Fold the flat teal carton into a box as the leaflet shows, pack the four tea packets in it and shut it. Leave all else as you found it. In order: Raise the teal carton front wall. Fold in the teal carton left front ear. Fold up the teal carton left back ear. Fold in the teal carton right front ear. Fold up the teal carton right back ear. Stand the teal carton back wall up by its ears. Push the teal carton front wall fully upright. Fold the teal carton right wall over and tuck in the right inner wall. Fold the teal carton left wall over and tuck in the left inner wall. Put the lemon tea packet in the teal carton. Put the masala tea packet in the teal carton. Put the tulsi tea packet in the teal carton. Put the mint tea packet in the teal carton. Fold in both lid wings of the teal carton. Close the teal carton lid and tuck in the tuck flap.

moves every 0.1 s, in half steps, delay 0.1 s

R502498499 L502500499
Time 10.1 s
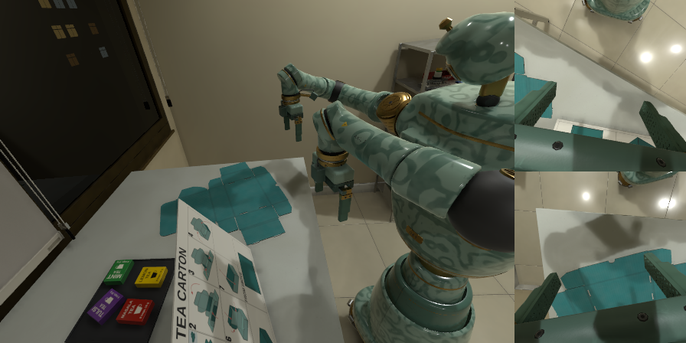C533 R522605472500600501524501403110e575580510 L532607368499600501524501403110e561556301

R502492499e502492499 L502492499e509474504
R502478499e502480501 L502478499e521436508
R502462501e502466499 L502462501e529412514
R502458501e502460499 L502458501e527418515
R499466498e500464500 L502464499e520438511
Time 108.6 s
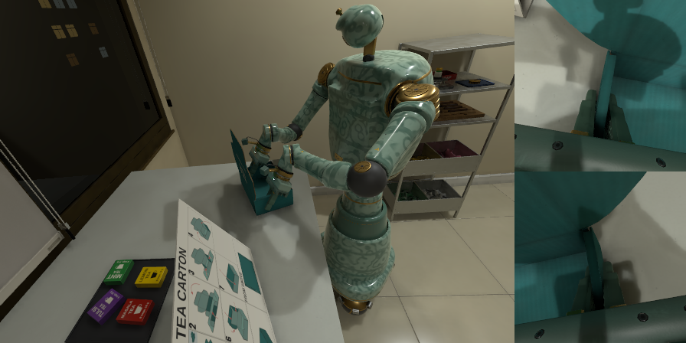C533 R470652475445582484471499596009e531635542 L488652421448583478472507596023e556595373

hold
L497516497495500506500
hold
L497520497
L497524497
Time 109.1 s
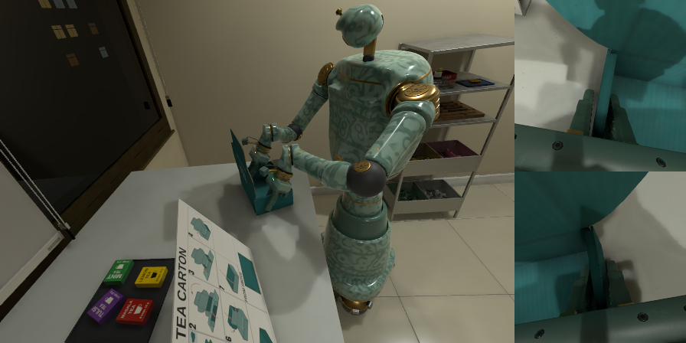C533 R471652475446582483470500595019e532635542 L488652421450584478472508596019e555595373

hold
L497522497
L495512497501498510500
L496500499505498511500
L494490500506498513500
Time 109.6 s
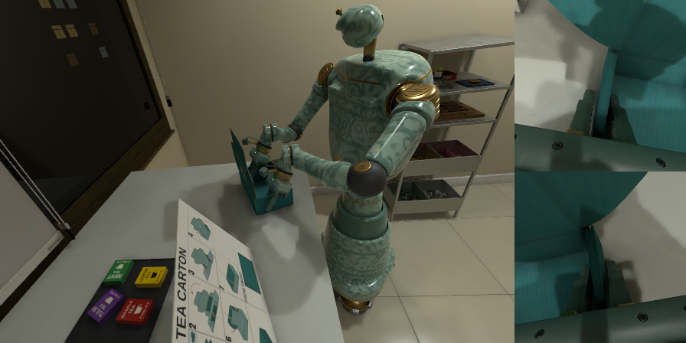C533 R471652475446582483470500595019e532635542 L488652421450584480472506596019e556595373

L494484500506500513500
L498488501505500509500
hold
hold
R501496502501500502531 L500494500500500500531
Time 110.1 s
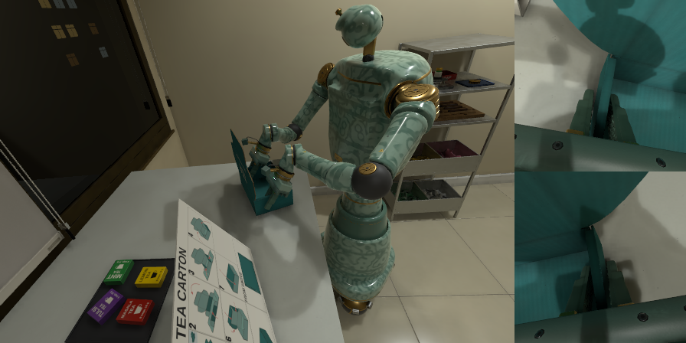C533 R471652474446582483470500595019e532635542 L487650421445582484471500596019e558595371

R503468503 L507458502
R508438506 L515420502
R514422511498500501500e499498473 L529406485
R514422521496500501500e502502477 L544416466
R514438540492502502500 L555434445
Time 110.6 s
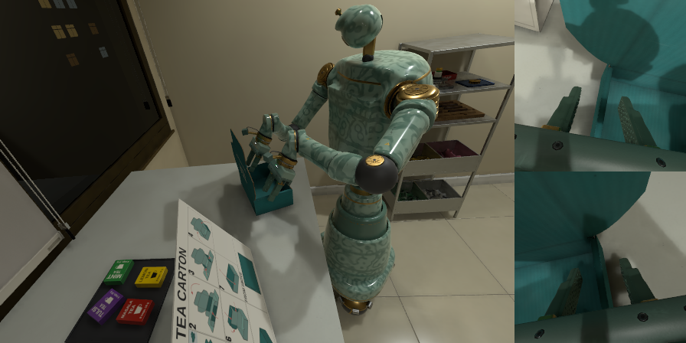C533 R473639476445582482470501595050e531635539 L492635420445582484472500596050e559588367

R515454558488502501500 L562448432
R515470573486502502500 L564456427
R514480577484502503500 L566460427
R512484578484504503500e531512572 L566460427
R511486574484504503500e534510567 L561462430
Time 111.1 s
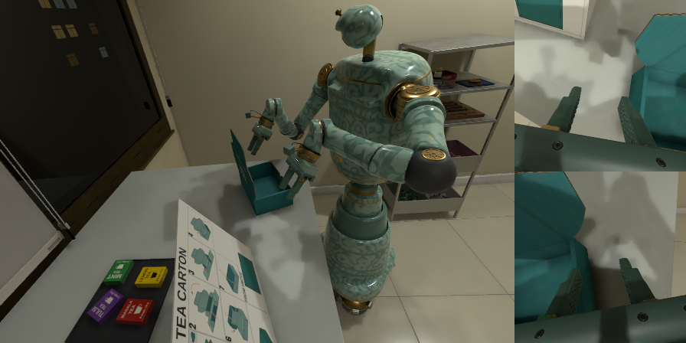C533 R476629492443578473471512595050e535637548 L507622402445582484472500596050e578580353

R508492548 L539476455
L516492483
R499500502500500500500
hold
hold
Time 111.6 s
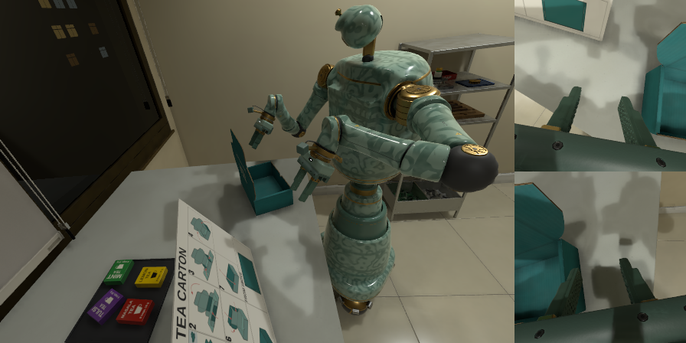C533 R477628500442575469472517594050e539639558 L514618394445582484472500596050e592576348

hold
hold
hold
R500500500 L497498497503496503500
L492496494508492506500
